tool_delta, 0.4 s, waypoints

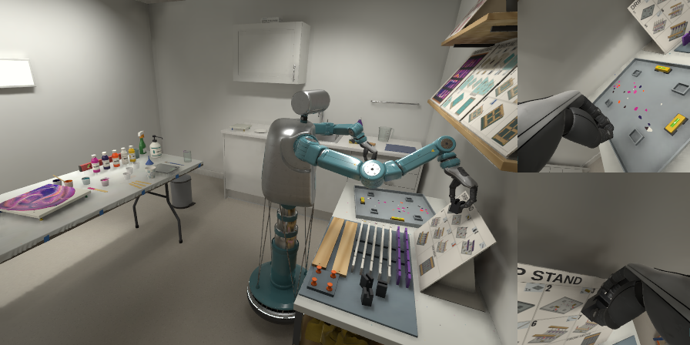R 774 456 928, -1 100 -1, 44 0 -90, 25, tips 16 27 124, 21 67 125, 4 67 126. L 685 527 1579, 0 100 0, -93 0 37, 0, tips 14 -42 123, 21 -50 125, 4 -49 124. Base. Camera 738, 1 36 93, 100 -3 0

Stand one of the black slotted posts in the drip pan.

R614406500500501461485t501514496i500492498m501494498 L500500500t502489496i499509496m500503499 B500500500
